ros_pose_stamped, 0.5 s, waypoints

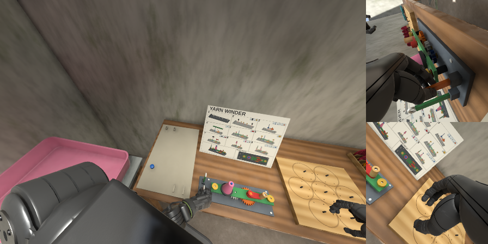R 403 -371 213, 1 0 -100, 90 43 1, 33, tips 12 16 104, 20 62 105, 5 62 105, -9 34 55, -18 33 50. L 317 37 67, 84 23 -50, -28 96 -2, 1, tips 13 -32 104, 20 -46 105, 6 -46 106, -8 -36 47, -18 -35 43. Base. Camera 121 37 699, 61 34 -72, 49 -87 0
right_pose: {position: {x: 0.4027, y: -0.3708, z: 0.2133}, orientation: {x: 0.536, y: 0.844, z: 0.003, w: 0.002}}
right_gripper: {position: 0.0333}
right_thumb: {thumb_x: 0.0120, thumb_y: 0.0164, thumb_z: 0.1040}
right_index: {index_x: 0.0197, index_y: 0.0621, index_z: 0.1049}
right_middle: {middle_x: 0.0053, middle_y: 0.0624, middle_z: 0.1049}
right_ring: {ring_x: -0.0087, ring_y: 0.0340, ring_z: 0.0554}
right_little: {little_x: -0.0182, little_y: 0.0330, little_z: 0.0500}
left_pose: {position: {x: 0.3174, y: 0.0374, z: 0.0666}, orientation: {x: -0.126, y: 0.856, z: 0.061, w: 0.498}}
left_gripper: {position: 0.0014}
left_thumb: {thumb_x: 0.0133, thumb_y: -0.0319, thumb_z: 0.1045}
left_index: {index_x: 0.0202, index_y: -0.0461, index_z: 0.1054}
left_middle: {middle_x: 0.0059, middle_y: -0.0457, middle_z: 0.1056}
left_ring: {ring_x: -0.0082, ring_y: -0.0360, ring_z: 0.0467}
left_little: {little_x: -0.0183, little_y: -0.0349, little_z: 0.0431}
base: {forward: 0.0000, left: 0.0000, turn_left: 0.000}

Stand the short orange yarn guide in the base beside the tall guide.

right_pose: {position: {x: 0.4028, y: -0.3709, z: 0.2132}, orientation: {x: 0.536, y: 0.844, z: 0.002, w: 0.002}}
right_gripper: {position: 0.0335}
right_thumb: {thumb_x: 0.0121, thumb_y: 0.0166, thumb_z: 0.1040}
right_index: {index_x: 0.0196, index_y: 0.0621, index_z: 0.1049}
right_middle: {middle_x: 0.0053, middle_y: 0.0624, middle_z: 0.1048}
right_ring: {ring_x: -0.0088, ring_y: 0.0338, ring_z: 0.0546}
right_little: {little_x: -0.0179, little_y: 0.0330, little_z: 0.0501}
left_pose: {position: {x: 0.3170, y: 0.0362, z: 0.0597}, orientation: {x: -0.129, y: 0.853, z: 0.065, w: 0.501}}
left_gripper: {position: 0.0000}
left_thumb: {thumb_x: 0.0141, thumb_y: -0.0444, thumb_z: 0.0998}
left_index: {index_x: 0.0187, index_y: -0.0399, index_z: 0.1033}
left_middle: {middle_x: 0.0051, middle_y: -0.0393, middle_z: 0.1026}
left_ring: {ring_x: -0.0082, ring_y: -0.0362, ring_z: 0.0464}
left_little: {little_x: -0.0181, little_y: -0.0349, little_z: 0.0431}
